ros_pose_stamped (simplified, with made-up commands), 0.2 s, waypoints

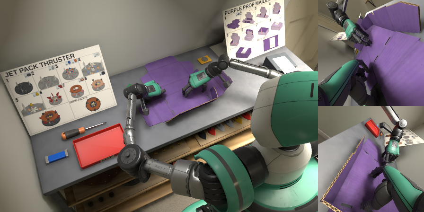R 556 -46 17, 16 0 -99, 15 99 2, 80, tips 14 -1 124, 23 93 126, 6 94 125, -10 40 66, -22 39 60. L 631 150 3, 42 -9 -91, 2 100 -9, 33, tips 15 -14 109, 15 -80 109, 6 -44 75, -10 -40 66, -21 -39 59. Base. Camera -149 503 1035, 55 -27 -79, -43 -90 1
right_pose: {position: {x: 0.5562, y: -0.0459, z: 0.0173}, orientation: {x: 0.076, y: 0.994, z: 0.005, w: 0.081}}
right_gripper: {position: 0.0802}
right_thumb: {thumb_x: 0.0142, thumb_y: -0.0014, thumb_z: 0.1242}
right_index: {index_x: 0.0227, index_y: 0.0930, index_z: 0.1257}
right_middle: {middle_x: 0.0063, middle_y: 0.0945, middle_z: 0.1252}
right_ring: {ring_x: -0.0101, ring_y: 0.0403, ring_z: 0.0660}
right_little: {little_x: -0.0216, little_y: 0.0391, little_z: 0.0596}
left_pose: {position: {x: 0.6312, y: 0.1495, z: 0.0029}, orientation: {x: -0.003, y: 0.976, z: -0.048, w: 0.213}}
left_gripper: {position: 0.0328}
left_thumb: {thumb_x: 0.0150, thumb_y: -0.0140, thumb_z: 0.1085}
left_index: {index_x: 0.0155, index_y: -0.0800, index_z: 0.1092}
left_middle: {middle_x: 0.0063, middle_y: -0.0435, middle_z: 0.0745}
left_ring: {ring_x: -0.0098, ring_y: -0.0401, ring_z: 0.0658}
left_little: {little_x: -0.0210, little_y: -0.0393, little_z: 0.0593}
base: {forward: 0.0000, left: 0.0000, turn_left: 0.000}

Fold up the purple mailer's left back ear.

right_pose: {position: {x: 0.5569, y: -0.0479, z: 0.0030}, orientation: {x: 0.074, y: 0.994, z: 0.000, w: 0.077}}
right_gripper: {position: 0.0799}
right_thumb: {thumb_x: 0.0153, thumb_y: -0.0009, thumb_z: 0.1241}
right_index: {index_x: 0.0247, index_y: 0.0951, index_z: 0.1246}
right_middle: {middle_x: 0.0063, middle_y: 0.0940, middle_z: 0.1252}
right_ring: {ring_x: -0.0101, ring_y: 0.0402, ring_z: 0.0663}
right_little: {little_x: -0.0210, little_y: 0.0391, little_z: 0.0597}
left_pose: {position: {x: 0.6334, y: 0.1458, z: 0.0000}, orientation: {x: -0.002, y: 0.976, z: -0.048, w: 0.211}}
left_gripper: {position: 0.0331}
left_thumb: {thumb_x: 0.0156, thumb_y: -0.0143, thumb_z: 0.1085}
left_index: {index_x: 0.0155, index_y: -0.0801, index_z: 0.1092}
left_middle: {middle_x: 0.0070, middle_y: -0.0435, middle_z: 0.0740}
left_ring: {ring_x: -0.0098, ring_y: -0.0407, ring_z: 0.0664}
left_little: {little_x: -0.0211, little_y: -0.0393, little_z: 0.0600}
